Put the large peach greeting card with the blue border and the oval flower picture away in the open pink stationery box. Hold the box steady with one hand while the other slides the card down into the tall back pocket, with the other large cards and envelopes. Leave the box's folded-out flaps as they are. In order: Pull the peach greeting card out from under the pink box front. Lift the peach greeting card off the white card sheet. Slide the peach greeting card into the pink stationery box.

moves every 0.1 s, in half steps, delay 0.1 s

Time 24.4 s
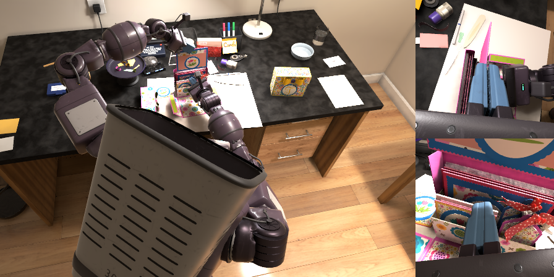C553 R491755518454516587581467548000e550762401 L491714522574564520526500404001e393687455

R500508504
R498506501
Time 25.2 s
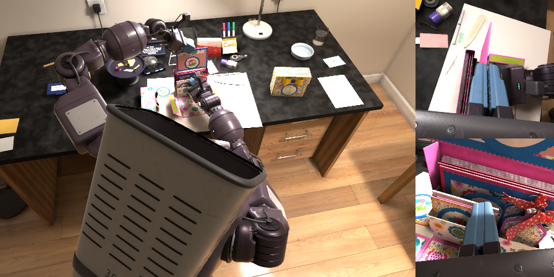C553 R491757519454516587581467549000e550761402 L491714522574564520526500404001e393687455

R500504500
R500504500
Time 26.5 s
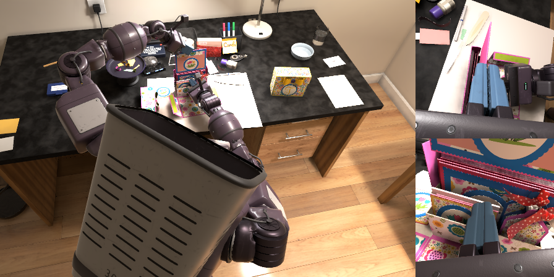C553 R491758519454516587581467549000e550761402 L489719526574565518527496404001e394687456

L502536499
L501534497
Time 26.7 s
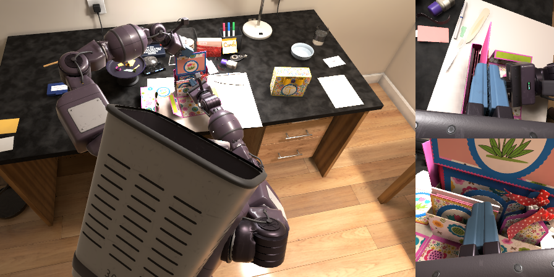C553 R491758519454516587581467549000e550761402 L489723526574565518527496404001e395688456

L500536500
L500540500
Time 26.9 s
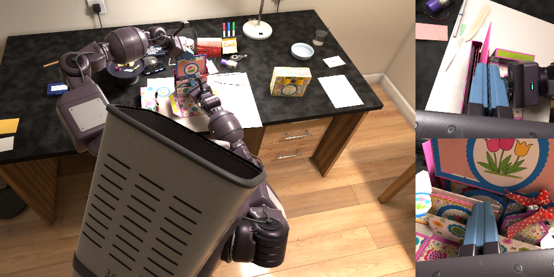C553 R491758519454516587581467549000e550761402 L490726526574565518527496404001e395688456

L500542500
L499542498
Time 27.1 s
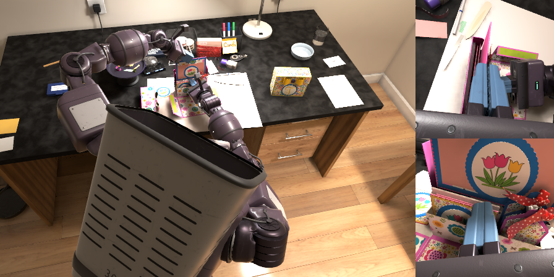C553 R491758519454516587581467549000e550761402 L490730526574565518527496404001e395688456

L499542498
L501540497
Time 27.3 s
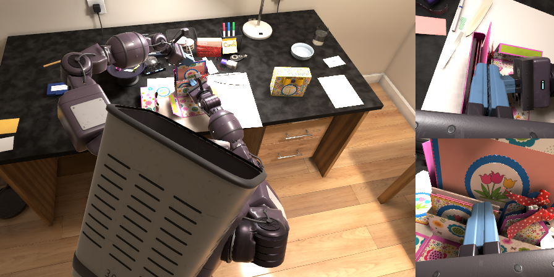C553 R491758519454516587581467549000e550761402 L489735526574565518527496404001e395689457

L501538497
L500530500
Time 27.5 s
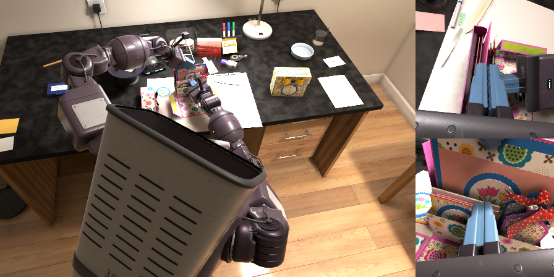C553 R491758519454516587581467549000e550761402 L490739525574565518527496404001e396689457

L500524500
L500514500500498500510
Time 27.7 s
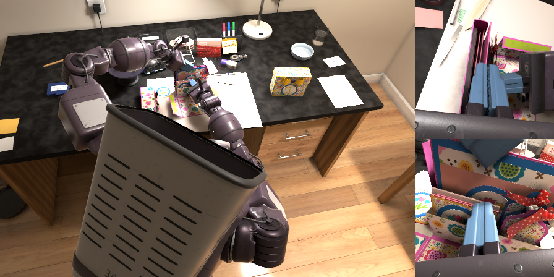C553 R491758519454516587581467549000e550761402 L490742525574565518527496404001e396690457

L500508500500498500507
L500502500500500500500
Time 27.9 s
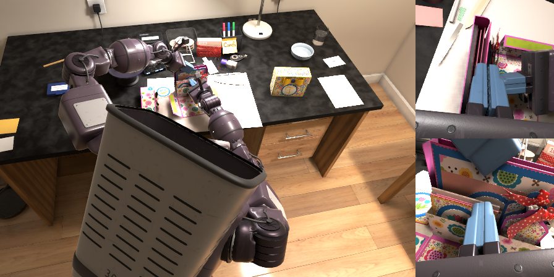C553 R491758519454516587581467549000e550761402 L490744525574565518527496404001e397690458

hold
hold
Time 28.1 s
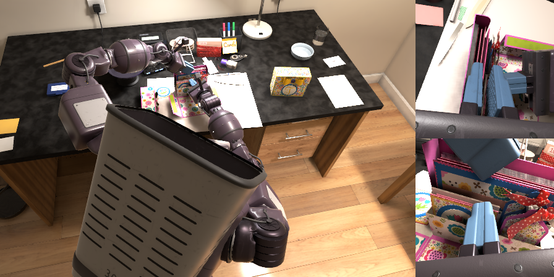C553 R491758519454516587581467549000e550761402 L490744525574565518527496404011e397690458

hold
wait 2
L499486498
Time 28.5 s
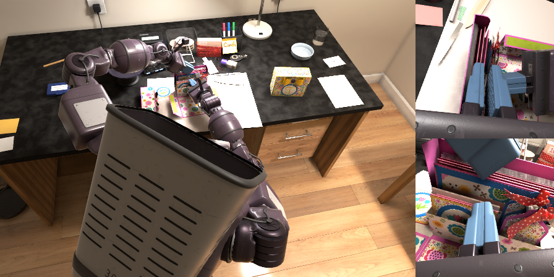C553 R491758519454516587581467549000e550761402 L490744525574565518527496404007e397690458

L495468496
R501494494 L486444485
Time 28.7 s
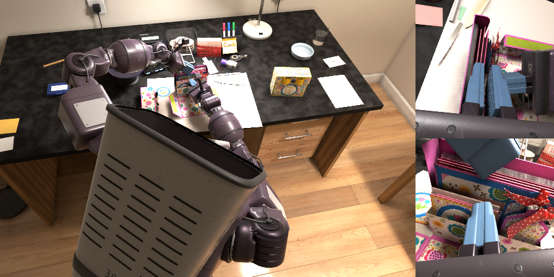C553 R491758519454516587581467549000e550761402 L490743525574565518527496404007e396690457

R506482487 L474428474
R516466469 L462424458
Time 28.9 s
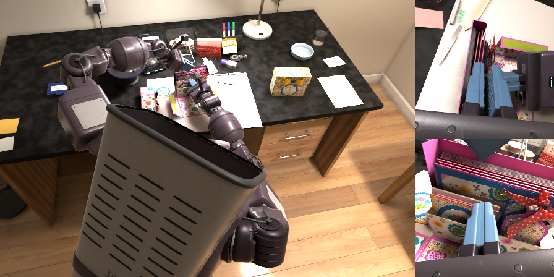C553 R491758519454516587581467549000e550761401 L488738524574565518527496404007e394690456

R526456455500500500540 L454434449500500500536
R532458442500500500540 L461454456
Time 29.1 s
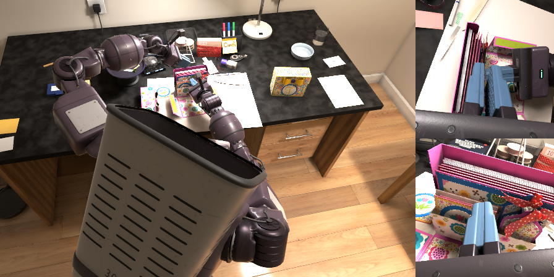C553 R493754516454516587580467549000e552763400 L485730520574565518527496404007e388692452

R535460435500500500540 L473472472e471516476
R538464433500500500540 L489486486e485504488
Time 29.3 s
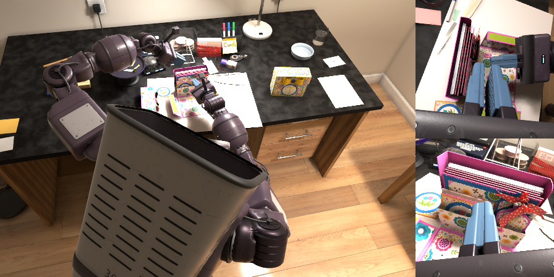C553 R496750510454516587580466549002e556767397 L480725515574565519528496404010e382695449

R535466440 Le497498495
R526472455
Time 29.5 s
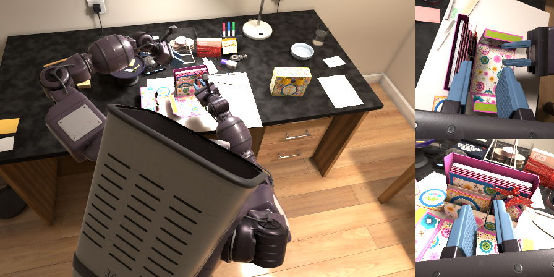C553 R500746503454516587581466549030e560771393 L479723513574565518528496404039e380696447

R516484469
R508492486 L500500500
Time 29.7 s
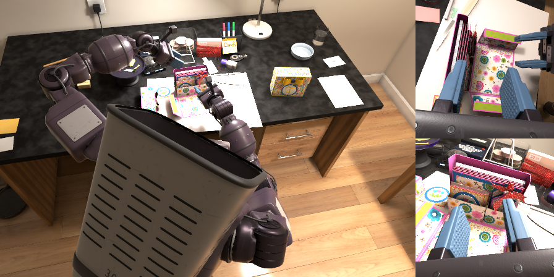C553 R503743498454516587581466549042e563774391 L479723513574565518527496404043e380695447

hold
hold
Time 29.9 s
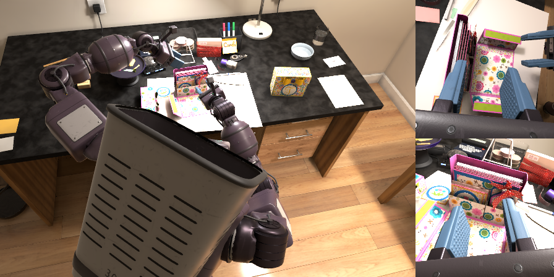C553 R504742496454516587581466549042e564774390 L479723513574565518527496404043e380695447

R500500500
hold
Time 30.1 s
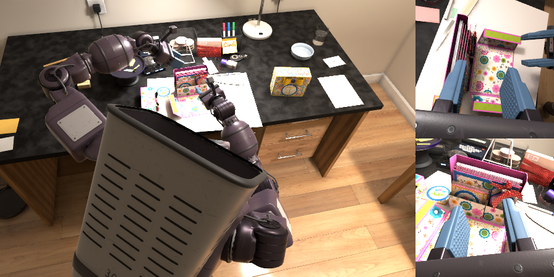C553 R504742496454516587581466549042e564774390 L479723513574565518527496404043e380695447

hold
hold
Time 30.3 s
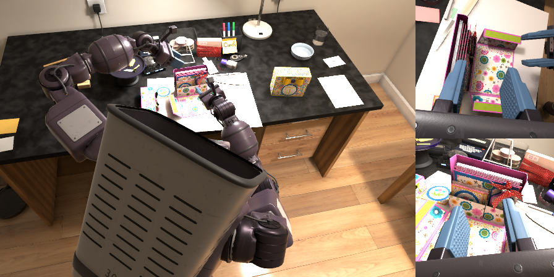C553 R504742496454516587581466549042e564774390 L479723513574565518527496404043e380696447

hold
hold
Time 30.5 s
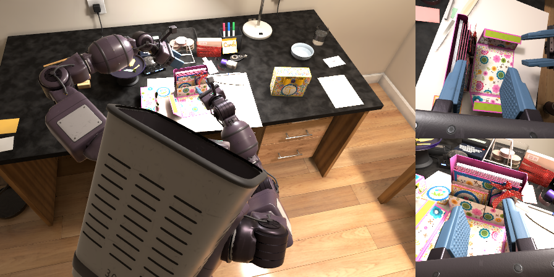C553 R504742496454516587581466549042e564774390 L479723513574565518527496404043e380696447

hold
hold
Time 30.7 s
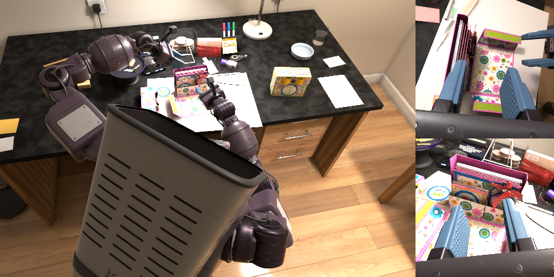C553 R504742496454516587581466549042e564774390 L479723513574565518527496404043e380696447

done
